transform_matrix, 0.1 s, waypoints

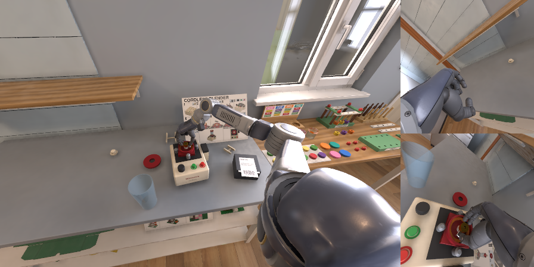R 594 -276 152, -1 0 -100, 63 78 0, 30, tips 15 24 124, 24 69 126, 6 69 125, -10 40 65, -22 39 59. L 481 318 333, 34 3 -94, -94 -8 -34, 15, tips 17 -25 106, 17 -68 108, 6 -44 74, -10 -40 66, -21 -39 59. Base. Head -33 39. Camera 105 -47 655, 65 -42 -64, -54 -84 0
right matrix: -0.776 0.630 -0.006 0.594 0.630 0.776 0.000 -0.276 0.005 -0.004 -1.000 0.152; gripper: 0.030; thumb: 0.015 0.024 0.124; index: 0.024 0.069 0.126; middle: 0.006 0.069 0.125; ring: -0.010 0.040 0.065; little: -0.022 0.039 0.059
left matrix: 0.084 -0.938 0.336 0.481 -0.996 -0.078 0.031 0.318 -0.003 -0.337 -0.941 0.333; gripper: 0.015; thumb: 0.017 -0.025 0.106; index: 0.017 -0.068 0.108; middle: 0.006 -0.044 0.074; ring: -0.010 -0.040 0.066; little: -0.021 -0.039 0.059
base: 0.000 0.000 0.000
head: -0.573 0.689

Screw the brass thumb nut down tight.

right matrix: -0.966 0.260 0.001 0.594 0.260 0.966 -0.005 -0.276 -0.002 -0.005 -1.000 0.152; gripper: 0.031; thumb: 0.014 0.024 0.124; middle: 0.006 0.070 0.125; little: -0.021 0.039 0.059
left matrix: 0.084 -0.938 0.335 0.481 -0.996 -0.079 0.031 0.318 -0.002 -0.337 -0.942 0.334; index: 0.017 -0.068 0.107; ring: -0.010 -0.041 0.065; little: -0.021 -0.039 0.058
